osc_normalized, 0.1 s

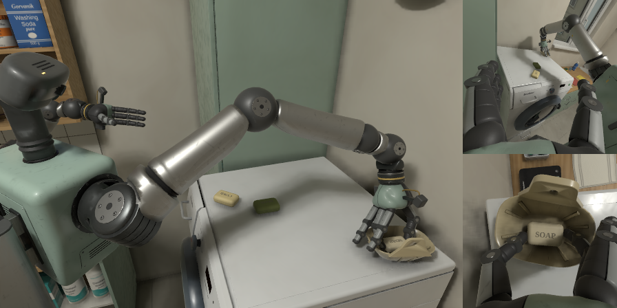R 468 -734 31, -30 -30 -91, -71 71 0, 58, tips 0 -30 144, 23 98 133, 0 46 147, -23 102 130. L 387 120 244, 20 -97 -11, -94 -22 25, 126, tips 0 76 145, 23 -74 147, 0 -74 147, -23 -74 147. Camera -184 -647 550, 76 47 -45, 51 -86 -3

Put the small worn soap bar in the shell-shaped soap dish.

[0.003, 0.001, -0.015, 0.000, 0.000, 0.000, 0.32, 0.000, 0.000, 0.000, 0.000, 0.000, 0.000, 0.000, 0.000, 0.000, 0.000, 0.000, 0.000, 0.000, 0.000, 0.000, 0.000, 0.000, 0.000, -1.00, 0.000, 0.000, 0.000, 0.000, 0.000, 0.000, 0.000, 0.000, 0.000, 0.000, 0.000, 0.000]
